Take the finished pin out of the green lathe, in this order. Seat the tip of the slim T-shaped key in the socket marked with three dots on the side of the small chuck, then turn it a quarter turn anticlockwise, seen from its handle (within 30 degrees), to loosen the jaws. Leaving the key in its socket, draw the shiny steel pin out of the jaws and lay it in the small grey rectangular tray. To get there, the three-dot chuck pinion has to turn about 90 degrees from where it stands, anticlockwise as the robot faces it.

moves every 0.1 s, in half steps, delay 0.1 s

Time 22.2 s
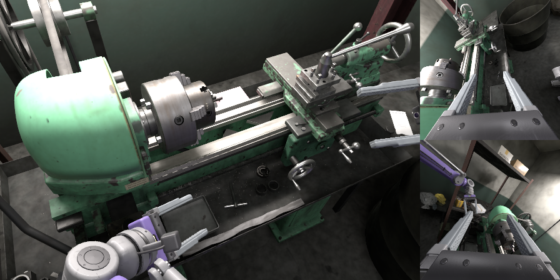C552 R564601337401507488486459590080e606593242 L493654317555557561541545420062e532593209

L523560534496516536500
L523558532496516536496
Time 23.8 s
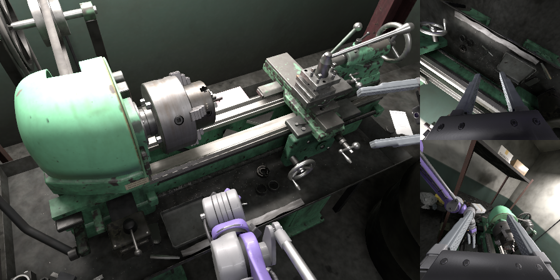C552 R563601337401507488486459590080e606593242 L511699345506587548442542430045e525596226

L517544533508522528500
L519544533510524529496
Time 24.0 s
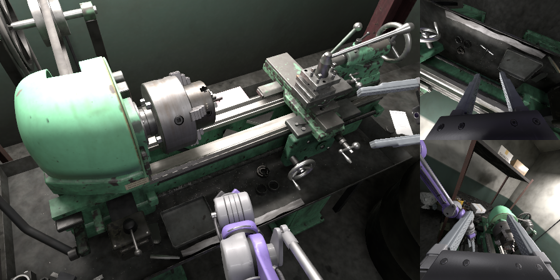C552 R563601337401507488486459590080e606593242 L513704349501586551433538436045e524597230

L521546534510524529500
L521546534510524529500
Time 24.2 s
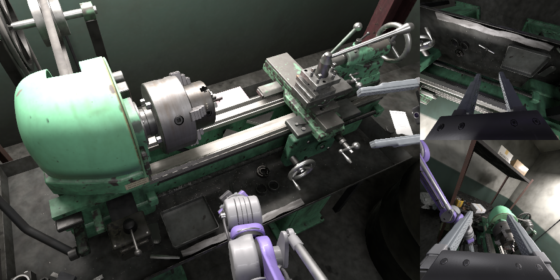C552 R563601337401507488486459590080e606593242 L515709352496584554423532445041e525599235

L521546536510526529500
L522548536510526527495
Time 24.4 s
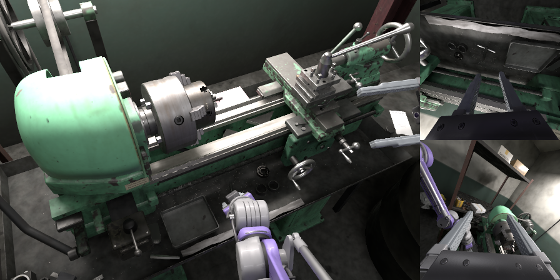C552 R563601337401507488486459590080e606593242 L517714356492581558415525453041e525601240

L522550538510524527500
L522550538512524527497
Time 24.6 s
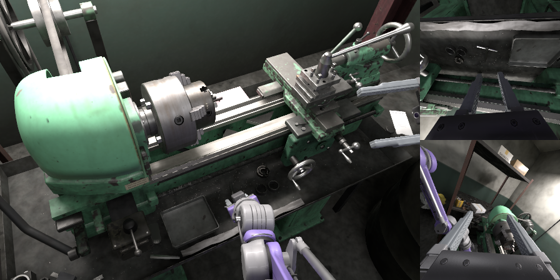C552 R563601337401507488486459590080e606593242 L520720360490578562409518462036e526605246

L522552538513526525500
L520556537513526525497
